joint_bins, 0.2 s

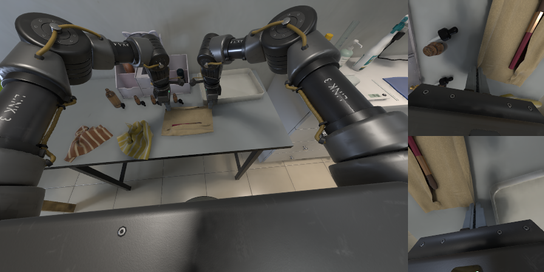R joints 99 -1 -125 62 -62 24 65, 626 -84 42, 0 0 -100, 100 1 0, 2. L joints 100 5 -124 65 -63 22 63, 629 130 43, 0 0 -100, -100 -1 0, 3. Torso joints 629. Base. Head -5 58. Camera 119 -6 560, 53 -5 -85, -9 -100 0

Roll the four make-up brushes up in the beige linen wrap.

133 131 132 137 125 126 132 0 133 131 132 137 125 127 131 5 128 128 128 128 128 128
